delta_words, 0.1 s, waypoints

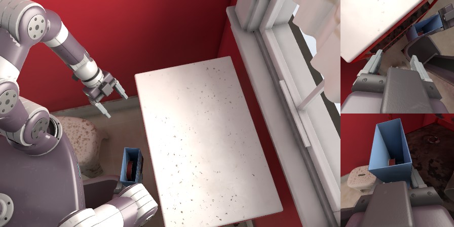R -147 1141 214, 7 47 88, 100 0 -7, 58. L -194 967 431, 37 88 -29, -61 0 -79, 79. Camera 1784, 0 92 38, 100 0 0

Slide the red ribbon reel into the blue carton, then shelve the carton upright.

R left 1 down 22 away 2 tipaway 0 close 5 L near 1 tipaway 0
